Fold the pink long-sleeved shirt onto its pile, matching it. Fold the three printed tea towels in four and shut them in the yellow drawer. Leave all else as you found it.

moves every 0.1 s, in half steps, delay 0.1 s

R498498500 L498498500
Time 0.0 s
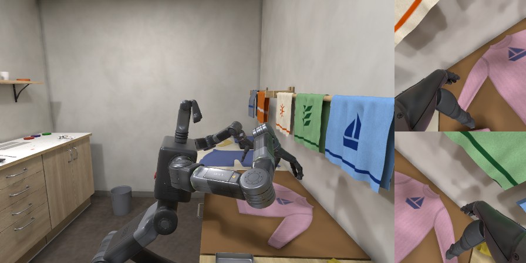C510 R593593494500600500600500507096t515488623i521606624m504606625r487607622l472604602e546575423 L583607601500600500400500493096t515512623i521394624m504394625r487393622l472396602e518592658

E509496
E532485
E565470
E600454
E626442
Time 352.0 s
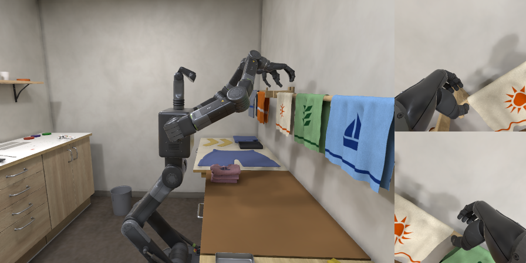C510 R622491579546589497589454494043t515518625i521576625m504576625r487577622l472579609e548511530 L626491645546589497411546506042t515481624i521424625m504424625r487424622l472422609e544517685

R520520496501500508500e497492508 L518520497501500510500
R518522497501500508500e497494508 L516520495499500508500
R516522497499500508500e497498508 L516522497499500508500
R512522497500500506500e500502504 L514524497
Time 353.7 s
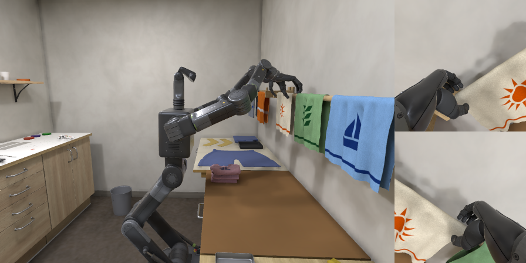C510 R632507579537593497593463494041t515518625i521575625m504575625r487575622l472577609e549514529 L635507644538593497408538506041t515481624i521425625m504425625r487425622l472422609e547523683

Rt500505500i500495500m500495500l501495500 Li500504500m500505500r500505500
Rt500503500i500498500m500499500 Lt500499500i499500500m500501500l500503500
Rt500508498i500496499m500498499 Lt500495499i500502500m500501500
Rt500502500i500499500m500499500 Lt500501500i500499500r500501500l500502500
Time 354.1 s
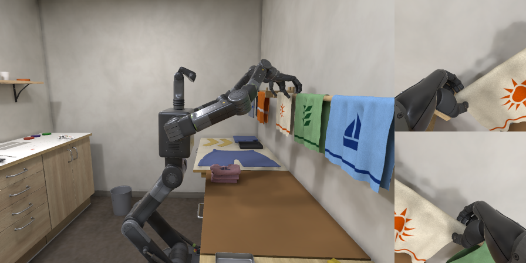C510 R632507579537593497593463494030t515524625i521569625m504570625r487569622l473571609e549514529 L636507644538593497408538506032t515477624i521429625m504430625r487431622l472428609e547523683

Lt500496500i500502500m500502500r500504500l500505500
Lt500500501m500501500r500499500l501500500
Rt500504500i500495500m500495500r500494500l500495500 Lt500496500i500504500m500505500r500504500l500504500
Rt500505500 Lt500496500i500504500m500505500r500504500l500504500
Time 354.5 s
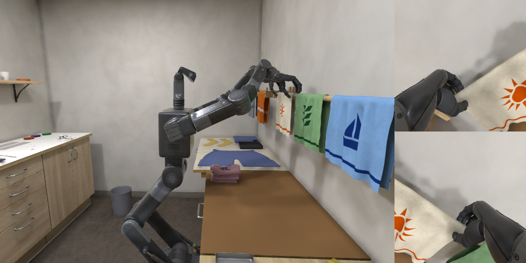C510 R632507579537593497593463494028t515526625i521568625m504569625r487569622l473571609e549514529 L636507644538593497408538506028t515474624i521431625m504432625r487432622l472431609e547523683

Ri500495500m500495500l500495500 Lt500495500i500504500m500505500l500504500
Rt500504499i500497499m500498499r500495500l500495500 Li500504500
Rt500510498i500494499m500496499r500495500l500495500 Li500501500m500503499r500504500l500503500
Rt501514496i500492498m500495498r500497499l500496500 Lt500493498i500504499m500505498r500504500l500504500
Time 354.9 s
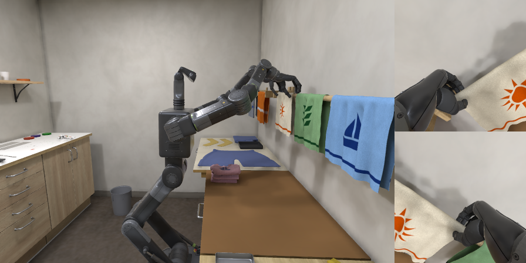C510 R632507579537593497593462494022t515528625i521565626m504566626r487563622l473564609e549514529 L636507644538592497408538506022t515471625i521434626m504434626r487437622l472435609e547523683

Rr500496498 Lt501490497i500505498m500506498r500503499l500504500
Lt501492498i500505499m500505499
Rr501497499l500499500 L496500498i500504499
hold
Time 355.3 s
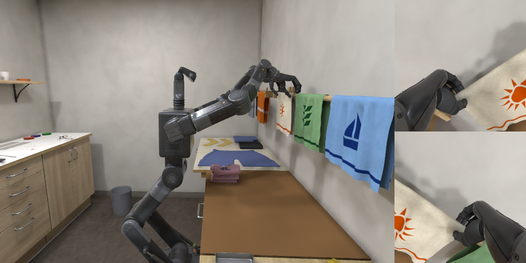C510 R632507579537593497593463494021t515529624i521565626m504566626r487563622l473561609e549514529 L636507644538592497408538506020t515470624i521434625m504434626r487438622l472439609e547522683

Lr500501500
hold
Lm500505498
hold
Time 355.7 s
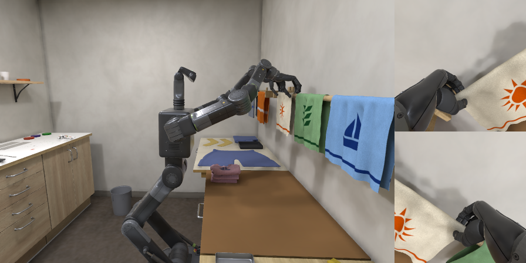C510 R632507579537593497593463494021t515529624i522565626m504566626r488563622l473560609e549514529 L636507644538592497408538506020t515470624i521434625m504434626r487438622l472439609e547523683

hold
hold
hold
hold
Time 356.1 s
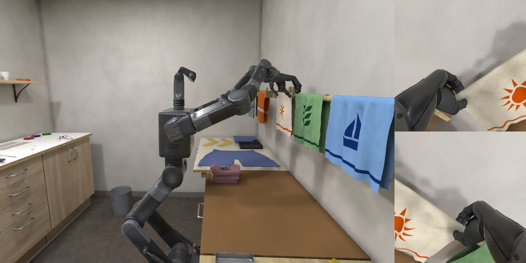C510 R632507579537593497593462494020t515530624i522565626m504566626r488563622l473560609e549514529 L636507644538592497408538506020t515470624i521434625m504434626r487438622l472439609e547523683

hold
hold
hold
hold
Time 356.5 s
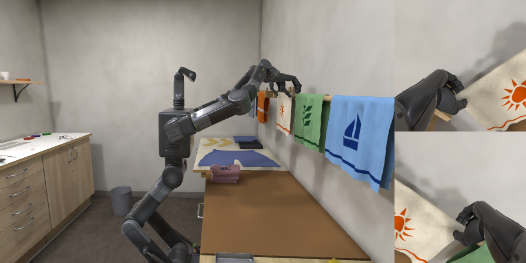C510 R632507579537593497593462494020t515530624i521565626m504566626r488563622l473560609e549514529 L636507644538592497408538506020t515470624i521434625m504434626r487438622l472439609e547523683

hold
hold
hold
hold
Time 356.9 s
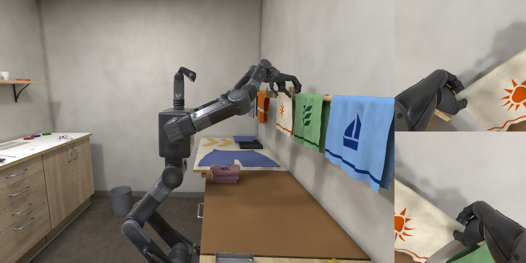C510 R632507579537593497593463494020t515530624i521565626m504566625r488563622l473560609e549514529 L636507644538592497408538506020t515470624i521434625m504434626r487438622l472439609e547523683

R494496498 L496496498
R494494498 L494494498
R494492498 L494492498
R492490497 L492492497
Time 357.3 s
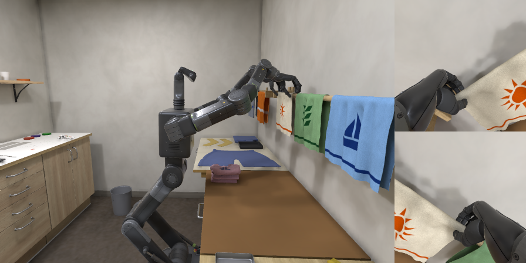C510 R632507579537593497593463494020t515530624i522565626m504566626r488563622l473560609e549514529 L636506644538593498408538506020t515470624i521435625m504435626r487438622l472439609e547522683

R492488497 L492490497r500502499
R492490497t501509498i499494498 Lt500493498i500504499
R496496498t500504499i499496499m500498500 L496494498t500494498i500504499m500504499
Rt500503499i500497499m500499500 L498496498t500495498i500504499
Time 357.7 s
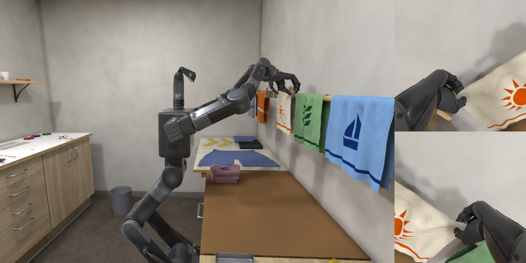C510 R630505579538593497592462494010t516537623i521562625m504562624r488560621l473560609e549513529 L635505644538592497408538506011t516464623i521437624m504437625r487440621l472439609e547522683

R498498498t500503499i500496499m500498500 L498494498t500495498m500504499
Rt500505499i500496499 L496494498l500501500
R496496498t500506499i500496499
Ri500496499m500498499l500499500 L494494498i500502500
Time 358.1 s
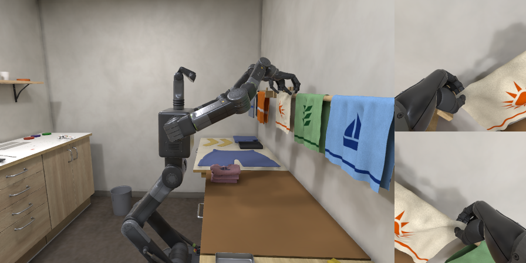C510 R631504579537593497593463494008t515538623i521560625m504562625r488560621l473560609e549513530 L635505644538593497408538506005t516460621i521440624m504440624r487440621l472440609e547521683

Rt501505498i500496499m500497499l500498500
R496496496i500496499 L496494498
L496494498t500499501m500501500l500501500
R496496496
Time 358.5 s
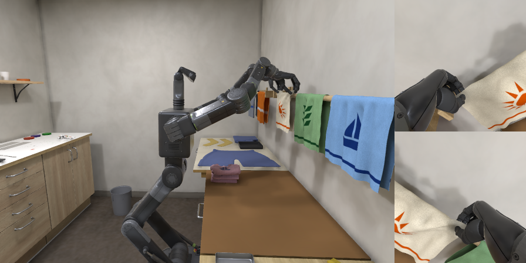C510 R630504579537593497593463494003t516541622i521558624m504560624r488560621l472558609e549513530 L634504644538593497408538506002t516459621i521442624m504441624r487440621l472440609e547521683

R496496498 L496494498t500498500i500501500m500501500
R496494498 L496494498i500502500m500502500l500501500
R494494498 L494494498t500497499l500502500
R494494498 L494494498i499503500
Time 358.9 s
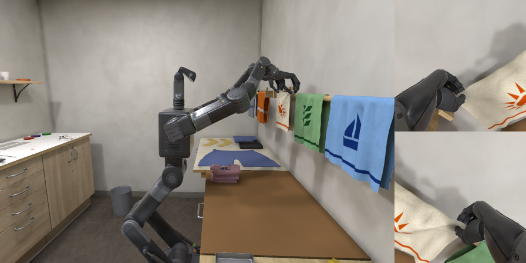C510 R630504579537593497593463494002t516541621i521557624m504560624r488560621l472558609e548512530 L634504644538593497408538506001t516458622i521442624m504442624r487440621l472442609e547521682

R494494498 L494492498i499503499m500502499
R496494498
R496494498 L496492498t501496499l500501500
R494492498t500503500 L496492498m501502500
